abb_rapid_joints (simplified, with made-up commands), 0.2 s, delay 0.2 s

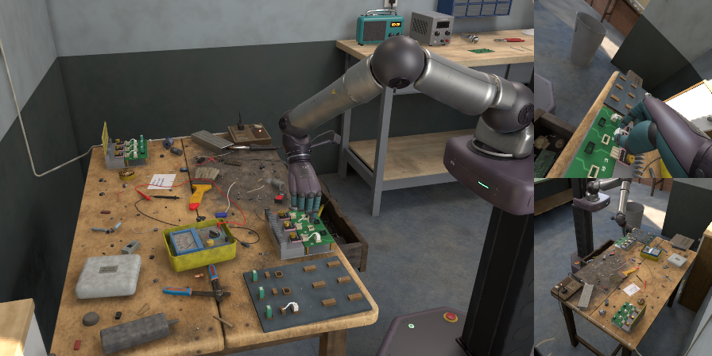R joints -7 67 -50 89 -101 -88 24, 501 -93 81, 0 2 -100, 7 100 1, 1, tips 15 36 125, 17 58 126, 7 45 63, -10 42 56, -22 42 51. Torso joints 693. Base. Camera 860 867 714, -22 -86 -46, -97 25 -1
MoveAbsJ [-7.4,67.2,-49.6,89.0,-101.4,-87.8,24.2], v10, fine, tool0;
g_MoveTo 0.6;
Set_thumb [15.0,35.7,124.6];
Set_index [16.5,57.8,125.7];
Set_middle [6.6,44.8,62.5];
Set_ring [-9.7,42.1,56.3];
Set_little [-21.9,41.8,51.0];
Set_torso [692.9];
Set_base [0.0,0.0,0.0];

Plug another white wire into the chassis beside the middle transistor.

MoveAbsJ [-5.6,69.0,-49.0,88.6,-101.2,-87.4,22.3], v40, fine, tool0;
g_MoveTo 0.0;
Set_thumb [16.0,46.2,121.6];
Set_index [17.8,48.0,122.5];
Set_middle [6.6,44.8,62.4];
Set_ring [-9.8,42.3,56.2];
Set_little [-21.4,41.3,51.2];
